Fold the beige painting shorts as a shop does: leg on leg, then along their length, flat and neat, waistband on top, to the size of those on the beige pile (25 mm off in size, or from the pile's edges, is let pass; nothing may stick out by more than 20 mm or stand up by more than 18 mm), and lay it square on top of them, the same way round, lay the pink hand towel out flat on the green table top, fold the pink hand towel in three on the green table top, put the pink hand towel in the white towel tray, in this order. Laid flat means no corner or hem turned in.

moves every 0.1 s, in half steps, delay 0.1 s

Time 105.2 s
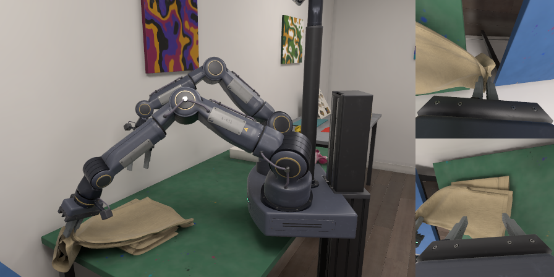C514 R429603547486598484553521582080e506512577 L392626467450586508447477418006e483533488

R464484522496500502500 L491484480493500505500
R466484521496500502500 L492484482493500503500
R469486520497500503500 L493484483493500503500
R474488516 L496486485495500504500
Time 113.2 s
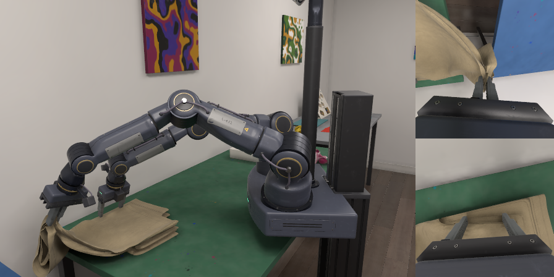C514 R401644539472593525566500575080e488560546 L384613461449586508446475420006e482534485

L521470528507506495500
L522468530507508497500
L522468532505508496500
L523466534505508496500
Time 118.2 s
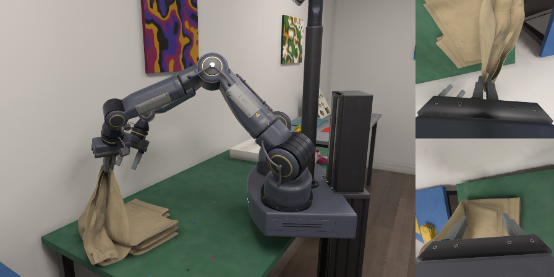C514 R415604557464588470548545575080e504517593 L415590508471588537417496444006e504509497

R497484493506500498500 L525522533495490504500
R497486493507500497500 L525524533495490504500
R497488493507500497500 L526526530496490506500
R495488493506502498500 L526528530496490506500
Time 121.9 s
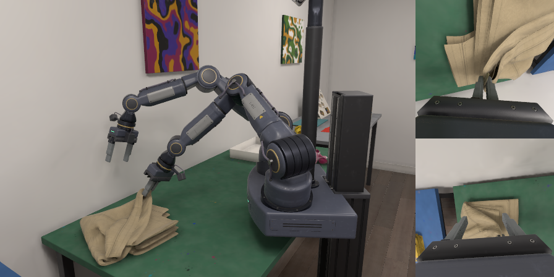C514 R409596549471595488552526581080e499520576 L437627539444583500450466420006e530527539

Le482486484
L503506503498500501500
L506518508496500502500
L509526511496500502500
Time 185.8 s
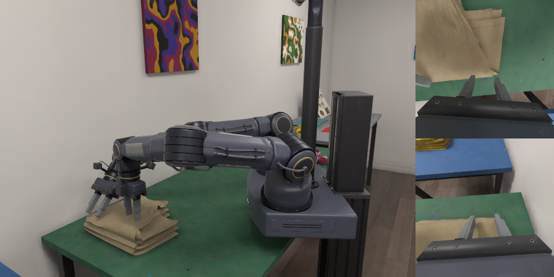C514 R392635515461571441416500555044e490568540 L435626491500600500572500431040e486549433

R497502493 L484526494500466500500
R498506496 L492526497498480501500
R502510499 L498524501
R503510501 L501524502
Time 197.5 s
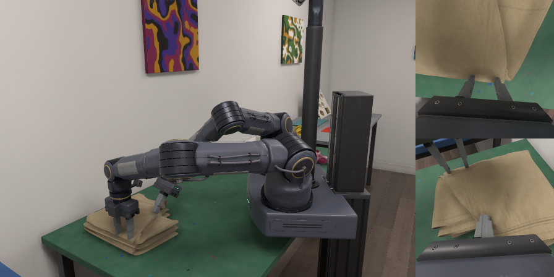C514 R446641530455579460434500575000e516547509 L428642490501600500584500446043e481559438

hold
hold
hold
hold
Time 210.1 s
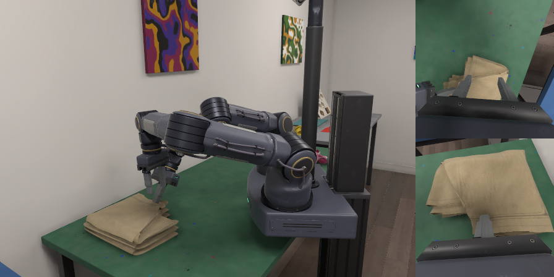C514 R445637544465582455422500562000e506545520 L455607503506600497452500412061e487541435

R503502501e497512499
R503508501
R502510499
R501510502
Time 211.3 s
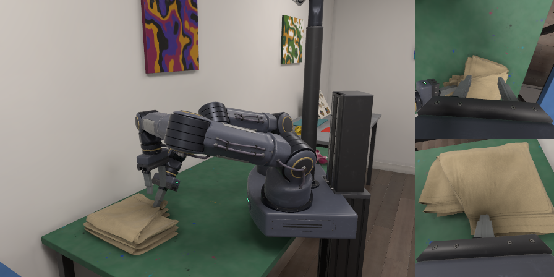C514 R445642544464582455422500562000e504549520 L455607503506600497452500412061e487541435

hold
hold
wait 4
R504500505
R505500507
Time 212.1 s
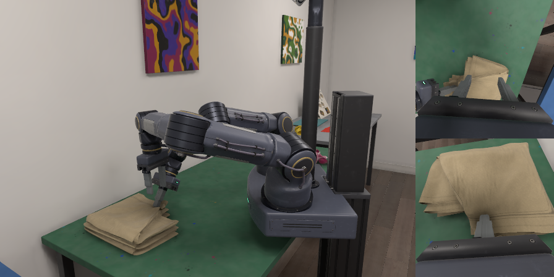C514 R445642544465582455422500562000e504549520 L454607503506600497452500412061e487541435

R505500507
R507500506
R507500506
R504500505
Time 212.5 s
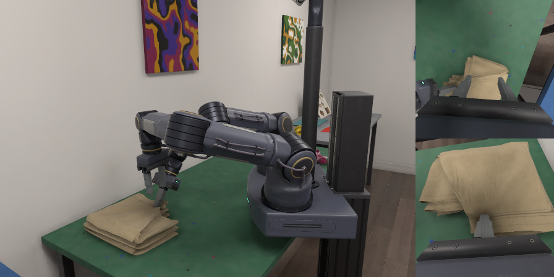C514 R445642545464582455422500562000e504549520 L454607503506600497452500412061e487541435

hold
hold
R504500505
R506500508
R507500510
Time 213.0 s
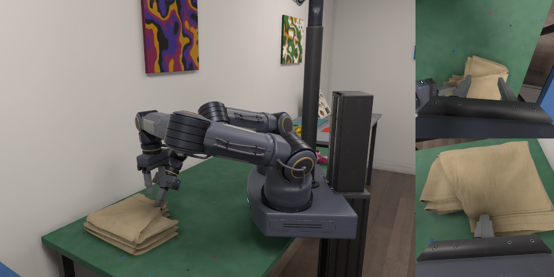C514 R446642545464582455422500562000e504548520 L454607503506600497452500412061e487541435

R507500510
R507502510
R506498508500502500510
R505486507500502500507
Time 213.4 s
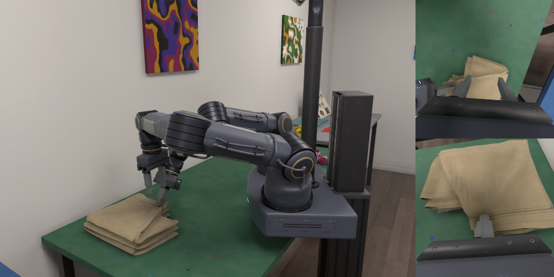C514 R447642546464582455421500562000e504548521 L454607503506600497452500412061e487541435

R504472505500500500510
R501466502
R501462502500500500521
R497456512497498503500
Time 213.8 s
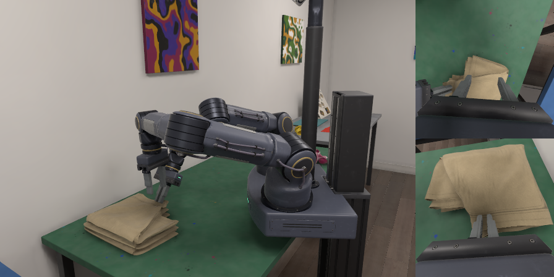C514 R447638547464582455422500562010e505545521 L455607503506600497452500412061e487541435

R492450523493496505530e492480521
R488448529492496506500
R488450527492496508526
R488448529491496508500
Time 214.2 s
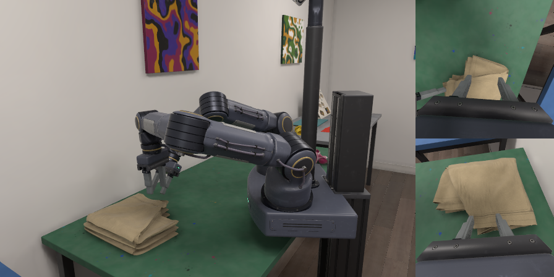C514 R445628551463579451420500561050e504540525 L454607503506600497452500412061e487541435

R490448526490494507519
R491452519492494506500
R491460510493496505514
R492460508492498506500e498488516
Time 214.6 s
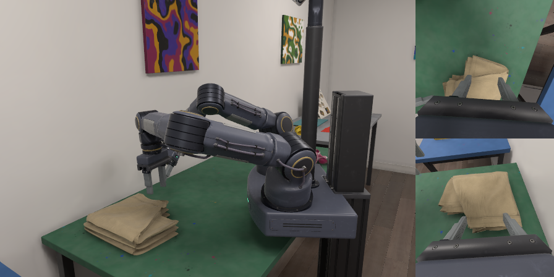C514 R442617556461573444418500557083e502534532 L454607503506600497452500412061e487541435

R494460507492498506513
R492460508492498506500
R492464506493498505500
R495478504497498503500
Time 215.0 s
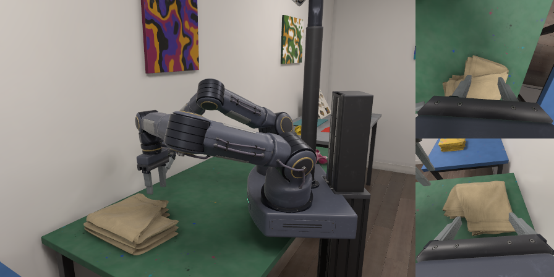C514 R440608558459568439417500556110e502530536 L455607503506600497452500412061e487542435

hold
hold
hold
B499499499
B496495498
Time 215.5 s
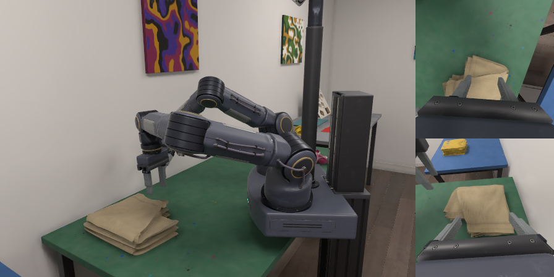C514 R439606558459567438417500555110e502529537 L454607503506600497452500412061e487542435

B493490495
R506498504498500501500 B489485492
R504498505 B484480489
B480475487
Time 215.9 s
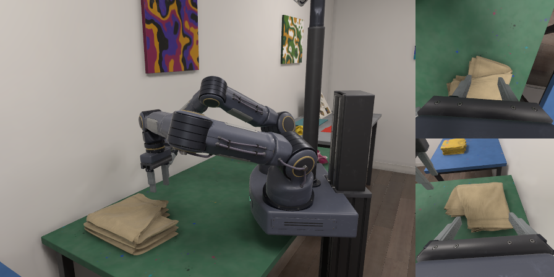C514 R443606563458567439417500556110e505529542 L457607508506600497450500413061e489541440

B477470484
B474466482
B470461479
B468459478
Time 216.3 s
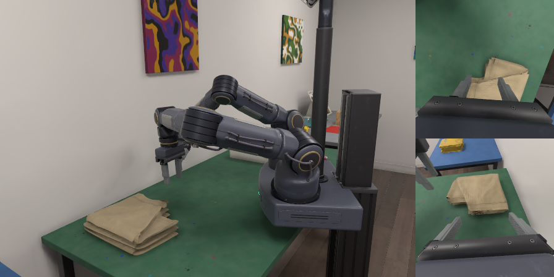C514 R456606581455567441420500560110e518529557 L468607525506600497446500416061e496541456

B465455476
B462452474
B459449472
B458447471
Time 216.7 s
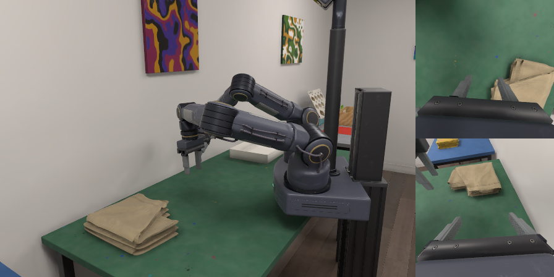C514 R478606607451567444425500566110e538529579 L486607551506600496440500420061e509541480

B457446471
B456445470
B454443469
B454443469
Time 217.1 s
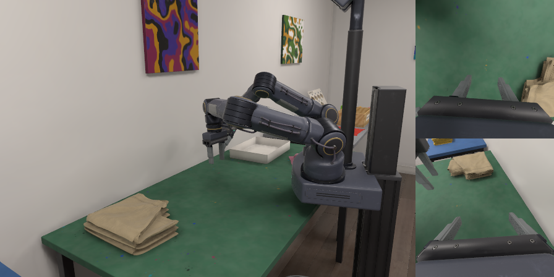C514 R508606637446567449431500572110e564529603 L510607580505600496434500425061e527542507

B455443469
R502498499 B456444470
B455444470
B457446471
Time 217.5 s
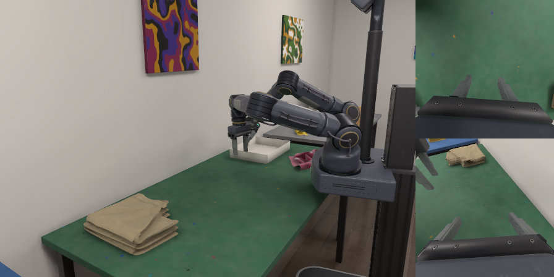C514 R542606666442567454438500579110e595529627 L539607609505600495427500432061e549542535

B459449472
B461450473
B463453474
B465455476
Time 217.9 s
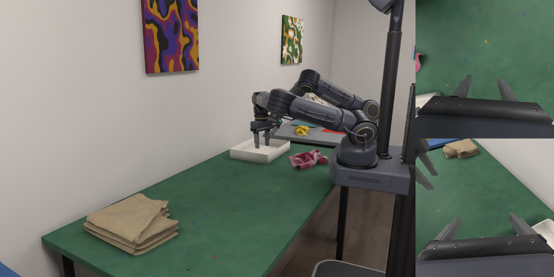C514 R576606689438567459445500584110e625529646 L568607633504600495421500438061e571542558

B467459478
B471463480
B474467482
B478471485
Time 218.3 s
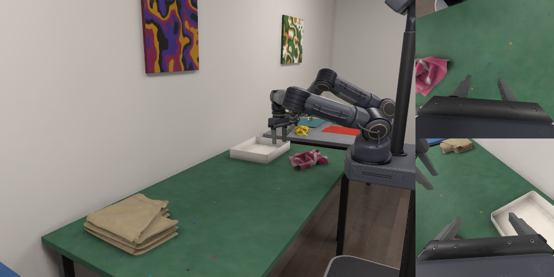C514 R603606705435567463451500587110e649529658 L591606649504600494417500444061e589542575

B483477488
B486481489
B489486492
B493492496
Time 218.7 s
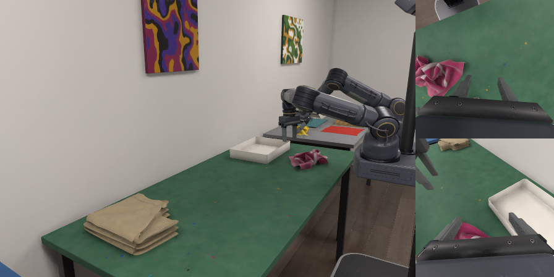C514 R620606714434567466454500589110e664529666 L606607659504600494415500447061e601542584

hold
hold
hold
hold
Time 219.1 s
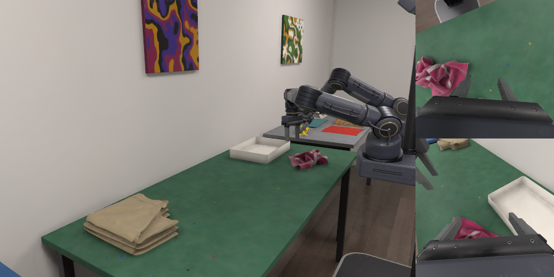C514 R623606715433567466455500589110e667529667 L609607660504600494415500448061e603542586

hold
hold
hold
R503500503501502497500 L504500500500496500500
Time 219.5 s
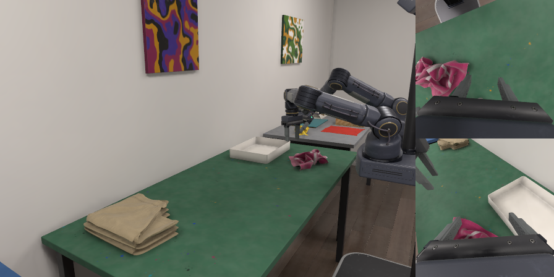C514 R623606715433567466455500589110e667529666 L609607660504600494415500448061e603542585

R506502508502504495494 L509500501501490502497
R508504514502506490500 L512502503501484502500
R508506518503508488488 L516504506501478502500
R509508520506510484500 L518508507501474502500
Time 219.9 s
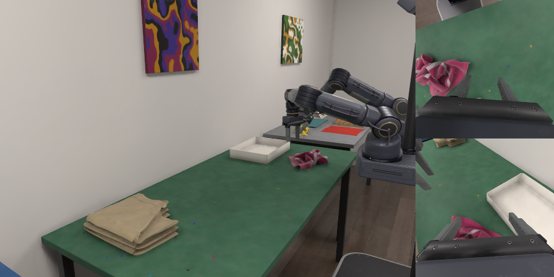C514 R623606717435569468457500590110e667529666 L609607660503600495417500444061e603541586

R509512522506510482494 L518512507503472501500
R509516522506512482500 L518514507503470503500
R509518522507512482494 L518516507502470504496
R509518520507512482500 L519516509501470502500
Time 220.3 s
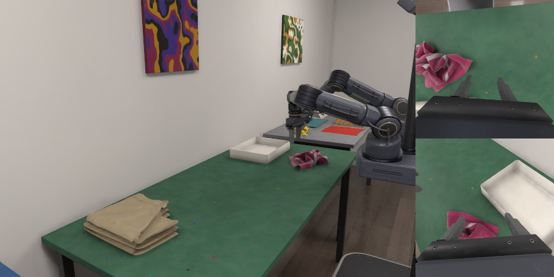C514 R625609722443579477465502594092e666531664 L613610662503600497433500426058e604540587

R510520518506512482494 L520518511503468501500
R506522515506512482500 L518520512503468503500
R507522512507510482494 L518522512502470504500
R507522510507510482500 L515524511501470502500
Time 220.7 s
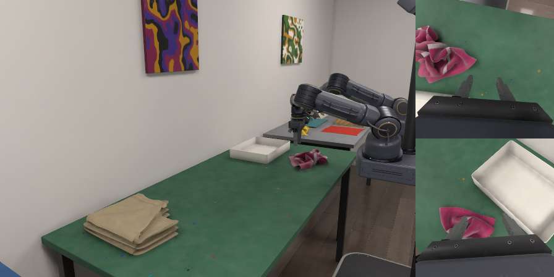C514 R626613726451586484473502596080e664535662 L616613664502600498449500414054e604540589

R506524508506512482494e487534486 L516524513503470501496
R504526505505512481500 L514524513501470502500
R503526501505512481493 L514524513501470502493
R502530499503514481500 L515528515501470502500e498518520
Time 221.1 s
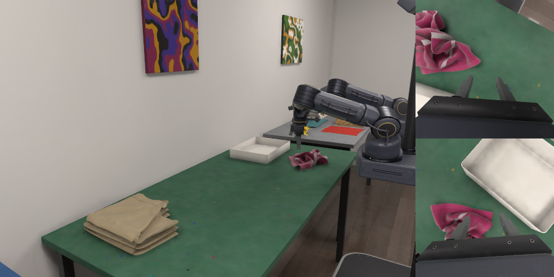C514 R627619728464593493482501598068e661541658 L620620667501600499473500404054e604541593

R502532499502514480492 L515530515501470502497
R502536499500514480500 L513536516500468500500
R503536501500514480493 L513538516500470500500
R503540501500514480500 L513540516500470500500
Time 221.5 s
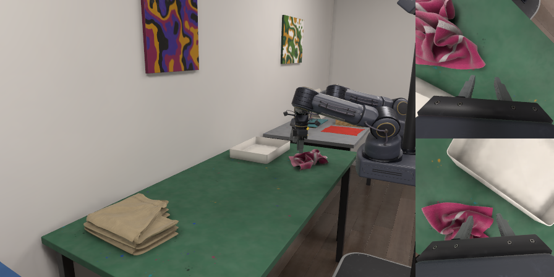C514 R627627728478598498493501600053e659549656 L622627671500600500497500400044e604545599

R502542499502514480495 L513542516502470499495
R504542498501512482500 L513540516503472501500
R502536499500510485497 L512534512501476502500
R502526499500508489500 L508526509500482500500
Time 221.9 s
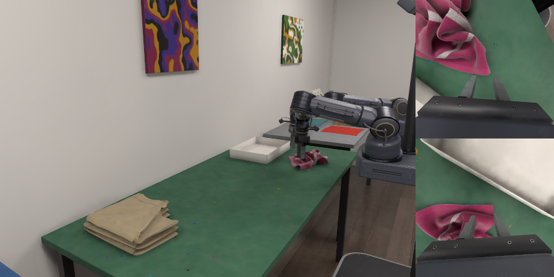C514 R627635728492600500502500600041e658557657 L625635674500600500516500401039e604549604

R502518499501506491500 L506518508500488500500
L503508503500494500500
hold
R502498499
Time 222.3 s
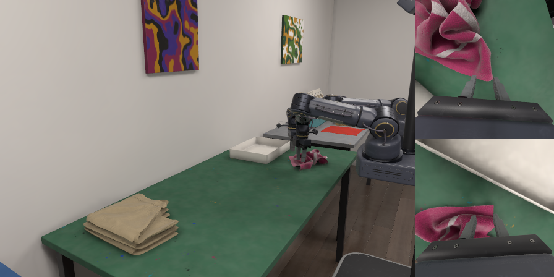C514 R627640728500600500507500600038e657561658 L626640676500600500528500404039e605552607

hold
R502500499 L503500501
R501508497 L502510506
R501518497e498520501 L500518511
R499522498 L499520513
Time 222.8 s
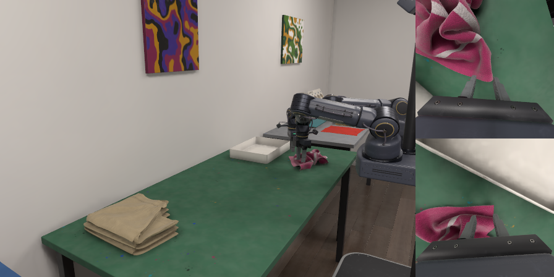C514 R627641728500600500507500600038e657561658 L626641676500600500528500404039e605552608

R501522497 L501522513
R501524497 L502522506
R502528499 L501522502
R502522499 L501518502
